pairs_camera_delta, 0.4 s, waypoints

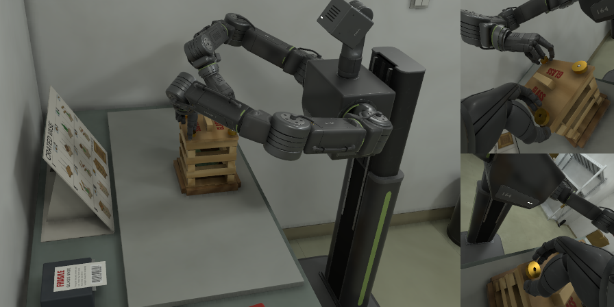R -23 -135 1594, -5 85 53, 76 38 -53, 38, tips 12 14 104, 20 64 105, 5 65 105, -8 34 55, -17 33 50. L -112 -62 1466, -5 85 53, -2 53 -85, 38, tips 12 -14 104, 20 -65 105, 5 -64 105, -8 -34 55, -18 -33 50. Base. Camera 1788, 5 -85 -53

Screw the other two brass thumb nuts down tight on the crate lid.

R: position x=+0 y=+0 z=+0 rotation rx=-0.2 ry=+0.9 rz=+0.3 grip=-9 thumb thumb_x=+0 thumb_y=+5 thumb_z=+0 index index_x=+0 index_y=-5 index_z=+0 middle middle_x=+0 middle_y=-4 middle_z=+0 ring ring_x=+0 ring_y=+0 ring_z=+0 little little_x=-1 little_y=+0 little_z=-1 | L: position x=+0 y=+2 z=+1 rotation rx=-0.1 ry=-0.8 rz=-0.5 grip=-1 thumb thumb_x=+0 thumb_y=-3 thumb_z=+0 index index_x=+0 index_y=+0 index_z=+0 middle middle_x=+0 middle_y=+1 middle_z=+0 ring ring_x=+0 ring_y=+0 ring_z=-1 little little_x=+0 little_y=+0 little_z=+0 | base forward=+0 left=+0 turn_left=+0.0
